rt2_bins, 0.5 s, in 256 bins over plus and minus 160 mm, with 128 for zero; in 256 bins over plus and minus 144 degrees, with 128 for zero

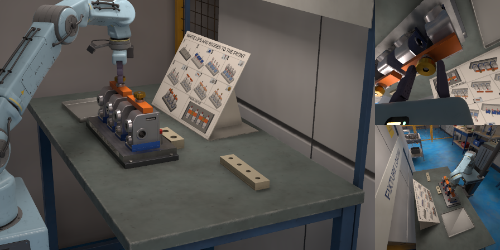R 554 442 188, 0 1 -100, 36 93 1, 42. Base. Camera -62 -1403 707, 40 86 -33, 91 -42 0

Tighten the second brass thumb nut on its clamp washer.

0 113 125 128 128 127 182 107 128 128 128
